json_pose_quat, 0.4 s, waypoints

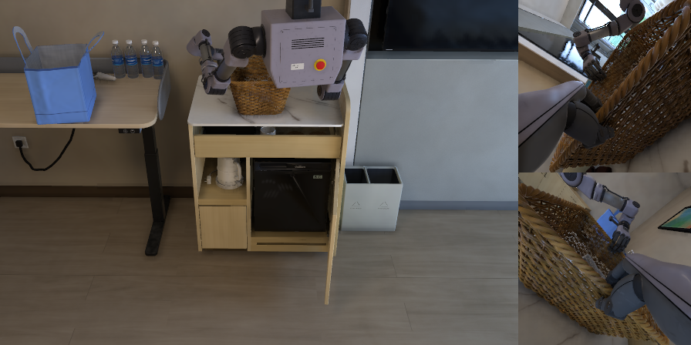R 534 -93 1066, 24 23 -94, 14 95 26, 4, tips 15 35 124, 21 54 126, 5 54 125, -11 55 122, -30 56 109. L 583 194 1065, 25 -36 -90, 15 93 -33, 4, tips 15 -32 124, 21 -52 125, 5 -52 125, -11 -53 121, -30 -54 110. Base. Camera -1953 557 2141, 82 -16 -55, -20 -98 0
{"right": {"position": [0.534, -0.093, 1.066], "rotation": [0.111, 0.084, 0.982, 0.125], "gripper": 0.004, "thumb": [0.015, 0.035, 0.124], "index": [0.021, 0.054, 0.126], "middle": [0.005, 0.054, 0.125], "ring": [-0.011, 0.055, 0.122], "little": [-0.030, 0.056, 0.109]}, "left": {"position": [0.583, 0.194, 1.065], "rotation": [0.139, 0.054, 0.973, -0.178], "gripper": 0.004, "thumb": [0.015, -0.032, 0.124], "index": [0.021, -0.052, 0.125], "middle": [0.005, -0.052, 0.125], "ring": [-0.011, -0.053, 0.121], "little": [-0.030, -0.054, 0.110]}, "base": [0.000, 0.000, 0.000]}

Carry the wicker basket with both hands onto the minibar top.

{"right": {"position": [0.534, -0.093, 1.064], "rotation": [0.110, 0.083, 0.983, 0.124], "gripper": 0.011, "thumb": [0.014, 0.031, 0.124], "index": [0.021, 0.058, 0.126], "middle": [0.005, 0.059, 0.125], "ring": [-0.012, 0.059, 0.122], "little": [-0.031, 0.060, 0.109]}, "left": {"position": [0.584, 0.196, 1.063], "rotation": [0.139, 0.048, 0.972, -0.181], "gripper": 0.011, "thumb": [0.015, -0.028, 0.124], "index": [0.021, -0.056, 0.125], "middle": [0.005, -0.057, 0.125], "ring": [-0.011, -0.058, 0.122], "little": [-0.031, -0.059, 0.110]}, "base": [0.000, 0.001, 0.000]}
